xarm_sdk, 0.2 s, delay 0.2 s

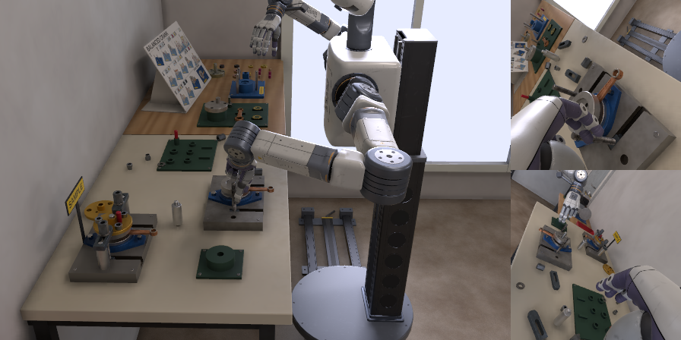R 315 -324 281, 10 29 -95, 33 89 30, 96, tips 15 -12 123, 21 106 124, 4 106 125, -13 107 122, -28 104 102. L 374 355 114, 24 1 -97, 14 99 4, 45, tips 15 -19 124, 24 -79 125, 6 -79 125, -10 -40 66, -21 -39 59. Camera 279 1551 842, 4 -88 -48, -100 -4 -1
right.set_servo_cartesian([315.2, -324.5, 280.8, 162.3, -0.1, 159.9])
right.set_gripper_position(850)
right.move_thumb(15.0, -12.1, 123.1)
right.move_index(21.1, 105.7, 124.2)
right.move_middle(4.0, 106.3, 125.3)
right.move_ring(-12.5, 106.7, 121.6)
right.move_little(-28.1, 104.4, 102.2)
left.set_servo_cartesian([373.9, 354.7, 114.5, 177.5, 13.7, 171.2])
left.set_gripper_position(399)
left.move_thumb(15.3, -18.6, 124.0)
left.move_index(23.5, -78.7, 125.1)
left.move_middle(6.2, -78.7, 124.6)
left.move_ring(-10.2, -40.1, 65.6)
left.move_little(-21.3, -39.0, 59.2)

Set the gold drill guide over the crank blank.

right.set_servo_cartesian([315.6, -324.4, 280.7, 162.3, -0.1, 159.9])
right.move_thumb(14.9, -12.0, 123.1)
left.set_servo_cartesian([426.3, 344.3, 140.4, 178.7, 12.1, 193.6])
left.set_gripper_position(465)
left.move_thumb(15.4, -12.7, 123.8)
left.move_index(23.2, -81.2, 125.0)
left.move_middle(6.1, -80.6, 125.2)
left.move_ring(-9.9, -40.1, 66.2)
left.move_little(-21.2, -39.0, 59.6)
